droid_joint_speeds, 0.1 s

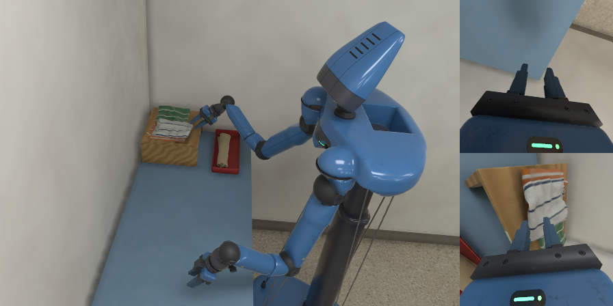R joints 46 33 88 32 -85 52, 610 -587 1050, 74 0 -67, 67 0 74, 30. L joints 27 10 120 21 -102 -15, 525 353 985, 53 -12 -84, 0 99 -14, 35. Torso joints 684. Base. Camera 471 1289 2245, -3 -81 -59, -100 -3 9

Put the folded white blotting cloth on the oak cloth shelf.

[-0.01, 0.00, 0.26, -0.12, -0.37, -0.41, 0.69, 0.00, 0.00, 0.00, 0.00, 0.00, 0.00, 0.62, 0.000, 0.000, 0.000, 0.00]
